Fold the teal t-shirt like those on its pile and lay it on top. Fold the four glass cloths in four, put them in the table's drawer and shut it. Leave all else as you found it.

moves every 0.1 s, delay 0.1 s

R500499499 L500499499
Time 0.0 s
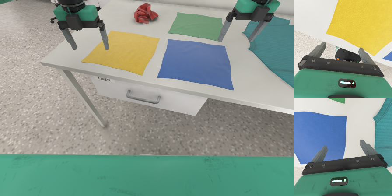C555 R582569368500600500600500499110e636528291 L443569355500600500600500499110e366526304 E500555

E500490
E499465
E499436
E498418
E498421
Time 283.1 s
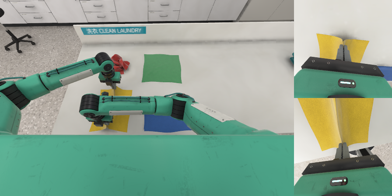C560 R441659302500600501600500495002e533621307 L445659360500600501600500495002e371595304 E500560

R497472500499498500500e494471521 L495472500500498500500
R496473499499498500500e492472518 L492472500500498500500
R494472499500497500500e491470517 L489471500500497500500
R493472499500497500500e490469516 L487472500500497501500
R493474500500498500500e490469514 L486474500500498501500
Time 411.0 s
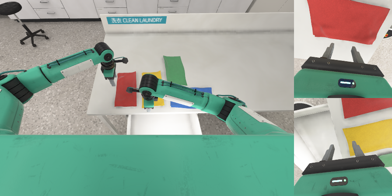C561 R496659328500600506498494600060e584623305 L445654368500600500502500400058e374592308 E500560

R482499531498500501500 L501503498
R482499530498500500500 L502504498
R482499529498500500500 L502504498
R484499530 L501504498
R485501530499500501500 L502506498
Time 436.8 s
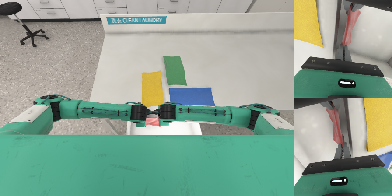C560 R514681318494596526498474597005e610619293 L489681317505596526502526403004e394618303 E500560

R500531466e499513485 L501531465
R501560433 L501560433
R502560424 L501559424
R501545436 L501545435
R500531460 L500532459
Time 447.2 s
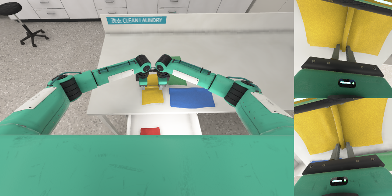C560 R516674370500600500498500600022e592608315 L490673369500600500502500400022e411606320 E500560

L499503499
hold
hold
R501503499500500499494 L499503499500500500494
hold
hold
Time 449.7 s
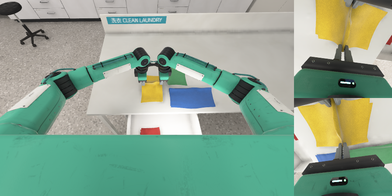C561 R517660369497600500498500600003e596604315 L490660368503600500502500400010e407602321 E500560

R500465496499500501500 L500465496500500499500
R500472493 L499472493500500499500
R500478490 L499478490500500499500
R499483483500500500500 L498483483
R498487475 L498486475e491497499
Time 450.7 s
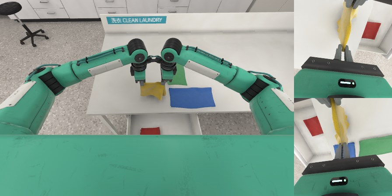C561 R516638349495600500499500600003e604599313 L489637348505600501502501400010e398597320 E500560

R498502463501500500500 L499502463501500500500
R498503463502500500500 L499503463502500500500
R499504463502500500500 L499504463502500500500
R499505466 L499505466
R499507471502500500500 L499507471502500500500
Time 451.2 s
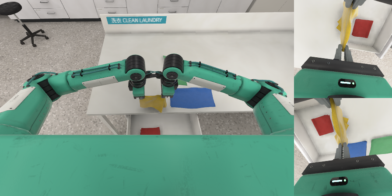C561 R515639329495600503499497600003e608603309 L488639328506600504502504400010e394602316 E500560

R499511477503500500500 L500511477503500501500
R500515482504500500500 L500515483504500501500
R500524487505500500500 L500523487505500500500
R500531490506500500500 L500531489506500500500
R500534493506500500500 L500534493506501500500
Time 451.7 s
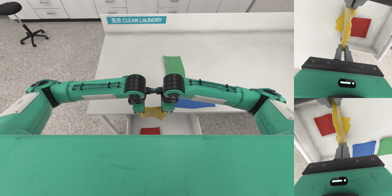C560 R515647317495599509499490600003e609609303 L488647317505599510502510401010e394607312 E500560

R500533497506500500500 L499533497506501500500
R500532500506500500500 L499532499505500500500
R500532501505500500500 L499532500505500500500
R501532501505500500500 L500532501505500500500
R501530500505500500500 L500531501505500500500
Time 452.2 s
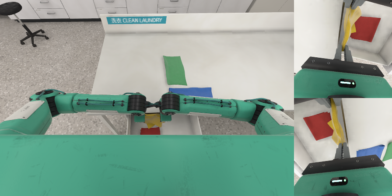C560 R515666316495598520499480598003e611615296 L488665316505598520501520402010e393615306 E500560

R500523501504500500500 L500524501504500500500
R500516500 L499516501
R500508500501499500500 L499507501501500499500
hold
hold
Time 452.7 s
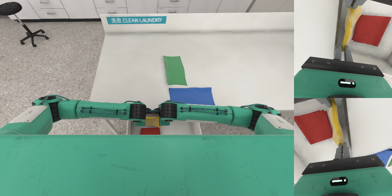C560 R515677317495597525499475597003e611619292 L488677317505597525502525403010e393619303 E500560

hold
hold
hold
hold
hold
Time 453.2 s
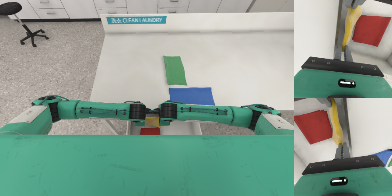C560 R515678317494597525498475597003e611619292 L488677317505597526502526403010e392619302 E500560

hold
hold
hold
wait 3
R501492497500501499500 L501495496500501498500
R502484494499501497500 L503489493498501495500
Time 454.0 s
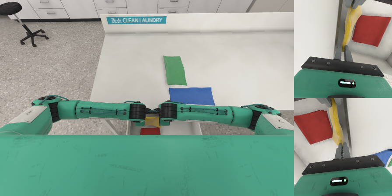C560 R515678317494597525498475597003e611619292 L488677317505597526502526403010e392619302 E500560

R502477491497501496500 L504485491497501493500
R502473490496501495500e495493513 L505483490497502491500e488493499
R503474491496501495500 L506484491496502490500
R503477492496501494500 L507487492496502490500
R503480494497502494500 L507491493497502489500
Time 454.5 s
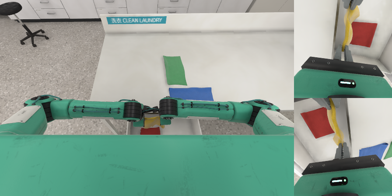C560 R517666313502598520498480598003e609616297 L491670313520596520502520402010e387616301 E500560

R503481495498502494500 L507494495498502488500
R503482495498501494500e491489517 L508495496498502487500
R503484496498501493500e491483522 L509495496499502487500
R503485497499501493500e490484520 L508495496499502487500
R503486497498501494500e491487516 L508495496499502487500
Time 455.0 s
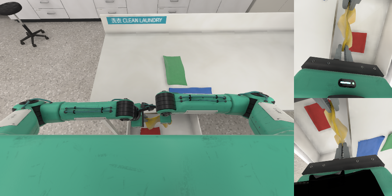C560 R518656311513598516499484599003e604612305 L495666310539591515502515401010e380616296 E500560

R503487496498500494500e491488515 L509496497499502487500
R503487497498501493500e490489515 L510497497498502487500
R503488498498501493500e490489514 L509497498498502487500
R503489498498501494500e491488513 L509496498499502488500
R502489498499501494500e490483515 L510497499499501488500
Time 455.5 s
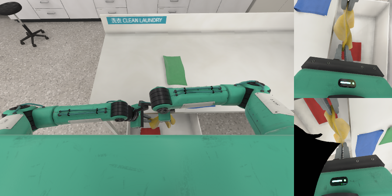C560 R520649309526596512499488599003e598605313 L500664309563577510502511401010e374616290 E500560

R502490499500501494500e490478518 L511497499500501487500
R502491499499501494500e490476518 L511497498500501487500
R502490499499501494500e490477516 L511498499500501487500
R502490499500500494500e489479514 L512498499500502487500
R502491499500500494500e488480513 L512498498500502487500
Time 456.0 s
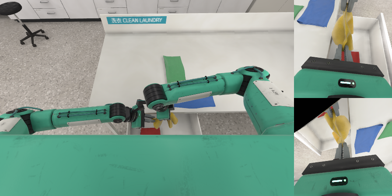C560 R522644309537592510499490599003e592594322 L506663309580560508502510401010e372616287 E500560

R502492499499501494500e489478513 L512497498500501487500
R502493499499501494500e489480511 L512498499500501488500
R502494499500501496500e492484508 L510498500500501491500
R501496499500500497500e494489506 L507499499500501494500
Re497494503 L503500499500500497500
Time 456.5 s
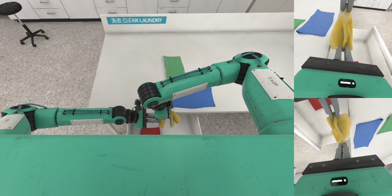C560 R523640309547588509499490600003e586584328 L512662309591540505502509400010e374615291 E500560

L501499499500500499500
hold
hold
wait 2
L501499498
L502499498
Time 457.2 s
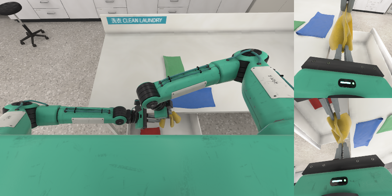C560 R523640309549587509498491600003e585582329 L513662309592538505502509400010e375613293 E500560

hold
hold
hold
hold
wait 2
R499495499500500502500e502492502 L496494499500500503500
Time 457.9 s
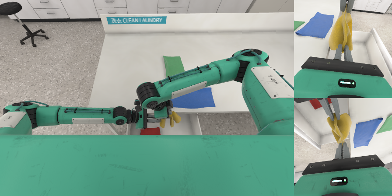C560 R523640309549587509498491600003e585582329 L513662309592538505502509400010e375614293 E500560

R498490500500500504500e502485503 L492489499500499507500
R496487501500500505500e504477505 L487484500500499510500
R494485501500500506500e504471506 L484480502500499512500
R493485502500500507500e505470505 L483480503500499513500
R493487504500499507500e504473503 L483481504500498513500
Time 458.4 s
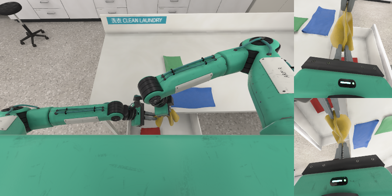C560 R520634310541591509499491600003e586573332 L507655310585553506502509400010e370614288 E500560

R493489504500499507500e505479501 L482482504499498513500
R492491505499500507500e507483500 L482483505499499513500
R490493507499500507500 L482483508499500513500
R489494510499499507500 L481483510499500513500
R489495514499499507500 L480484514499499514500
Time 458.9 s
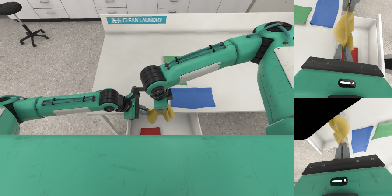C560 R515629313529596508499492600003e589562332 L496645313569572507502508400010e367605293 E500560

R488495518499500507500 L480484517498499514500
R487495520499500506500 L480485519498500513500
R486496522499499506500 L479485522499500513500
R485497523499499507500 L479487523499499513500
R485497524499500507500 L480488524498499513500
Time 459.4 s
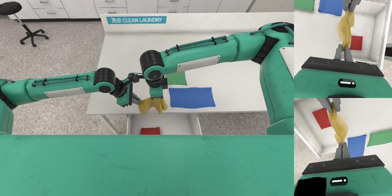C561 R508626325517598505499495600003e591562331 L484637324549587505501506400010e366592302 E500560

R485498524499500507500 L481490524498499513500
R485498523499500507500 L481492524499499513500
R486499523500500505500 L482494523499500511500
R486500523500500504500e491508502 L482494523499500510500
R486502524499500503500e490510502 L482495524499500509500
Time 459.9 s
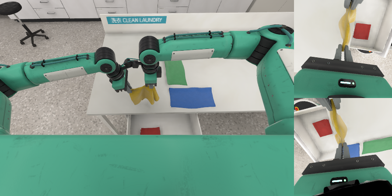C561 R499626338505600503499497600003e590563331 L473632337528596503501502400010e369582308 E500560

R487502525499500503500 L483496525499499508500
R487503526500500503500 L484496526500499508500
R486504526500500503500 L484496526500500509500
R486504527499500503500 L484496527499500509500
R487505526499500503500 L485498527499500508500
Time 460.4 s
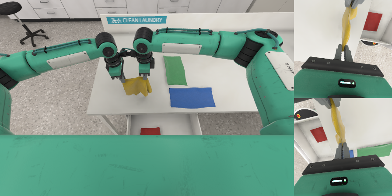C561 R491628353500600501499499600003e583567333 L464631352512599501502501400010e372577313 E500560

R490504521500500503500 L489498521500500506500
R493502514 L493499514500500505500
R497501506501500501500 L496498506
R500500501 L499498501
hold
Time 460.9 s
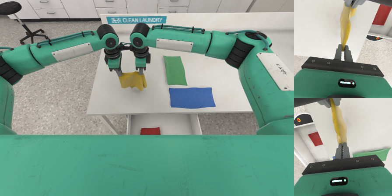C561 R486630362496600500499500600003e578570333 L459630361503600500502500400010e376574316 E500560

hold
R501499499
hold
hold
hold
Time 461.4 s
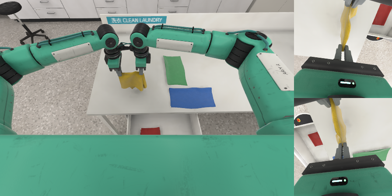C561 R486630362496600500499500600003e578570334 L459630361503600500502500400010e376574316 E500560

hold
hold
hold
hold
hold
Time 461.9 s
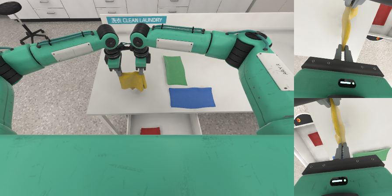C561 R486630362496600500499500600003e578570334 L459630361503600500502500400010e376574316 E500560

L501499499
hold
hold
hold
R501503500 L501503500
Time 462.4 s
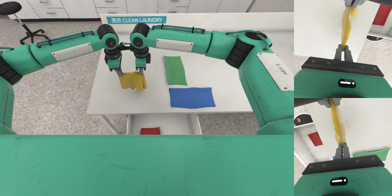C561 R486630362496600500499500600003e578570334 L459630361503600500502500400010e376574316 E500560

R501507501 L501506502
R500510503 L501510504e503501502
R500511505500499500500 L501512505501500500500
R500512506 L501512506
R501512507 L501511507
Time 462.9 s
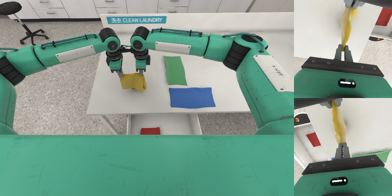C561 R486635364496600500498500600003e577572333 L460635363503600500502500400010e377575317 E500560

R501511507e493503501 L500510508
R501510508 L500510508
R501509510 L501510509
R501509511 L501509510
R500508511 L500508511
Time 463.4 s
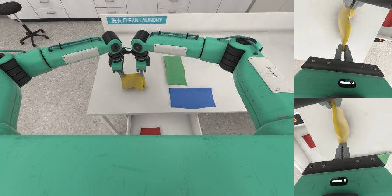C561 R486642369496600500498500600003e575574333 L460642369504600500502500400010e379578318 E500560

R500509511 L500508511
R501508511 L500508511
R501507510 L500508511
R500506508 L500506509
R501504505 L501503505
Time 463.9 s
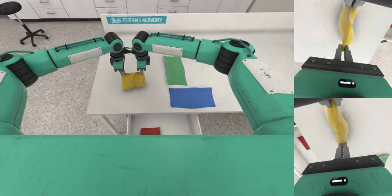C561 R486647376496600500498500600003e571577333 L459647375504600500502500400010e383580319 E500560

R501501502
L501499499
L500499499
hold
hold
hold
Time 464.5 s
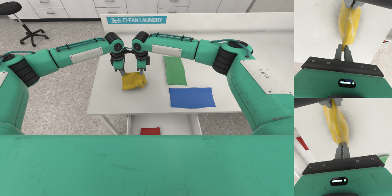C561 R486648377496600500498500600003e570577333 L459647377504600500502500400010e384581320 E500560

hold
R502498499
hold
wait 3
R501496496 L501495497
R501492493 L501491494
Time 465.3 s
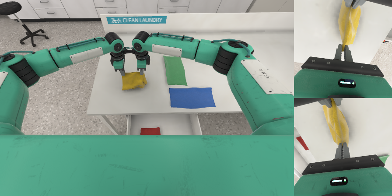C561 R486647377496600500498500600003e570577333 L459647376504600500502500400010e384581320 E500560

R500489491500500499500 L500488490
R500487488 L500487487
R500488486 L500488487
R501490486 L501490487499500500500
R501493486499500500500 L501492486
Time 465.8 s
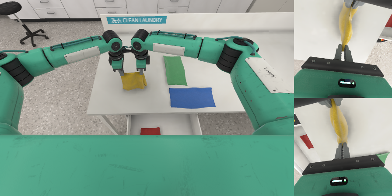C561 R486642372497600500498500600003e573575333 L459642372504600501502501400010e381579318 E500560

R501495485e504496500 L501494485
R501496484 L501495484
R501496484 L501496483
R501497483 L501497483
R501497483 L501498483e495498497
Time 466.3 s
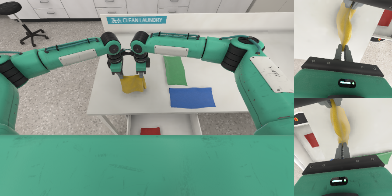C561 R486640363497600500498500600003e576574333 L460639363504600500502500400010e377578316 E500560

R501498486 L501499485
R501499489 L501498490
L501499494
hold
hold
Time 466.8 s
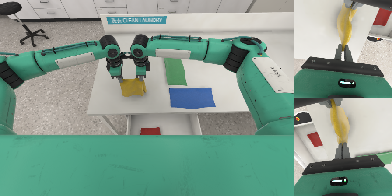C561 R486640358497600499498501600003e578574333 L460639358504600500502500400010e375578315 E500560

hold
hold
hold
hold
hold
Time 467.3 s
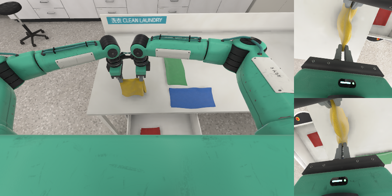C561 R486639358497600499498501600003e578574333 L460639357504600500502500400010e375578315 E500560

hold
hold
hold
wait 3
R500511528 L500511528
R500523553 L499523553
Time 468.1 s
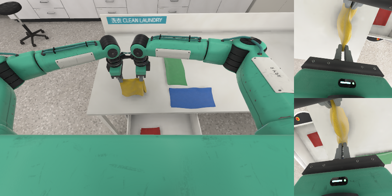C561 R486639358497600499498501600003e578574333 L460639357504600500502500400010e375578315 E500560

R501521543 L499521544
R501512519 L500511520
R501502504 L500502503
hold
hold
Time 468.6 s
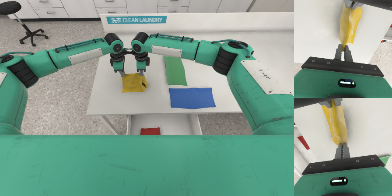C561 R486648374497600499498501600003e570578332 L459647374504600499502499400010e383581318 E500560

L501500501
L501500501
hold
hold
hold
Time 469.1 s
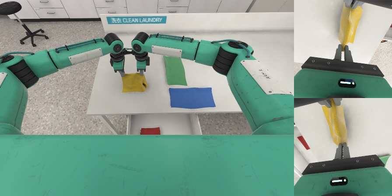C561 R486648375497600499498501600003e570578333 L459647374504600500502500400010e383581319 E500560

hold
hold
hold
hold
R501497497 L501497498
R501495496 L501495497
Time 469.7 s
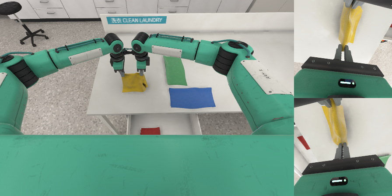C561 R486648375497600499498501600003e570578333 L459647374504600500502500400010e383581319 E500560

R500493496 L500492496
R500491496 L500491495
R501492496501501501500e503494501 L501493496
R501495497 L501495497
R501497497
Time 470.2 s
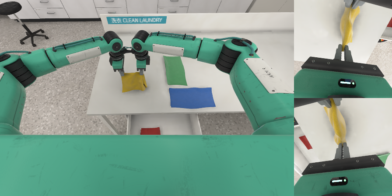C561 R486644373496600500499499600003e572576333 L459644373504600500502500400010e382580319 E500560

R500498498
L500499499
L500499499501500501500
hold
L501499498500500500500
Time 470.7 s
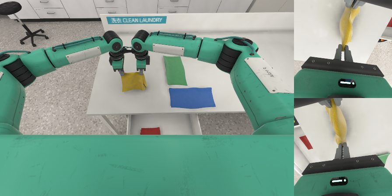C561 R486644373496600500499500600003e572575333 L459644373503600500502500400010e382579319 E500560

hold
L501499499
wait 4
R501505486 L501505486e497501498
R501512476 L501511476e492504494
R501514482 L501513482e496507495
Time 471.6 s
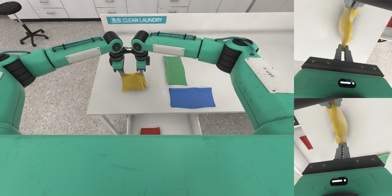C561 R486645371496600500499500600003e573576333 L459645370503600500502500400010e381579318 E500560

R501511493 L500511493
R501507499 L500507499
hold
hold
hold
